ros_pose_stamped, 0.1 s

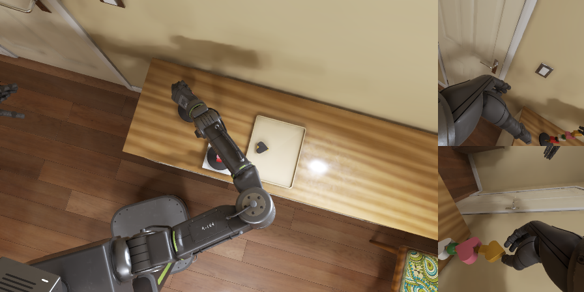R 536 -414 306, 66 -25 -71, 53 82 20, 13, tips 12 27 104, 20 52 106, 5 52 105, -8 34 56, -18 33 50. L 564 38 490, 2 -85 -53, -97 -15 20, 81, tips 13 10 103, 18 -89 104, 3 -89 105, -11 -90 102, -24 -88 86. Base. Camera 192 -432 1357, 12 -4 -99, -27 -96 1
right_pose: {position: {x: 0.5361, y: -0.4141, z: 0.3063}, orientation: {x: 0.298, y: 0.874, z: -0.014, w: 0.384}}
right_gripper: {position: 0.0127}
right_thumb: {thumb_x: 0.0122, thumb_y: 0.0266, thumb_z: 0.1044}
right_index: {index_x: 0.0203, index_y: 0.0521, index_z: 0.1058}
right_middle: {middle_x: 0.0053, middle_y: 0.0518, middle_z: 0.1053}
right_ring: {ring_x: -0.0084, ring_y: 0.0340, ring_z: 0.0560}
right_little: {little_x: -0.0177, little_y: 0.0325, little_z: 0.0500}
left_pose: {position: {x: 0.5638, y: 0.0380, z: 0.4900}, orientation: {x: 0.694, y: -0.532, z: 0.302, w: 0.379}}
left_gripper: {position: 0.0806}
left_thumb: {thumb_x: 0.0126, thumb_y: 0.0103, thumb_z: 0.1033}
left_index: {index_x: 0.0178, index_y: -0.0890, index_z: 0.1043}
left_middle: {middle_x: 0.0034, middle_y: -0.0895, middle_z: 0.1053}
left_ring: {ring_x: -0.0106, ring_y: -0.0901, ring_z: 0.1021}
left_little: {little_x: -0.0236, little_y: -0.0879, little_z: 0.0857}
base: {forward: 0.0000, left: 0.0000, turn_left: 0.000}

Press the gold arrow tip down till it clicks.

right_pose: {position: {x: 0.5359, y: -0.4143, z: 0.3049}, orientation: {x: 0.297, y: 0.874, z: -0.014, w: 0.383}}
right_gripper: {position: 0.0135}
right_thumb: {thumb_x: 0.0123, thumb_y: 0.0260, thumb_z: 0.1046}
right_index: {index_x: 0.0204, index_y: 0.0524, index_z: 0.1058}
right_middle: {middle_x: 0.0052, middle_y: 0.0518, middle_z: 0.1057}
right_ring: {ring_x: -0.0084, ring_y: 0.0340, ring_z: 0.0551}
right_little: {little_x: -0.0180, little_y: 0.0325, little_z: 0.0497}
